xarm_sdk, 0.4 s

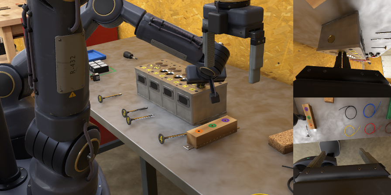R 376 -322 1170, 0 0 -100, 0 -100 0, 110. L 597 29 977, 39 70 -60, -87 50 2, 3. Camera -115 -812 1416, 47 78 -40, 84 -54 -7
right.set_servo_cartesian([375.7, -321.6, 1170.0, -179.9, 0.1, 0.0])
right.set_gripper_position(850)
left.set_servo_cartesian([597.3, 29.4, 977.2, 178.5, 53.0, -121.2])
left.set_gripper_position(25)

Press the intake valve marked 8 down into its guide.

right.set_servo_cartesian([376.4, -321.5, 1169.9, -180.0, 0.1, 0.0])
left.set_servo_cartesian([597.2, 28.4, 983.8, 178.5, 52.3, -121.2])
left.set_gripper_position(51)
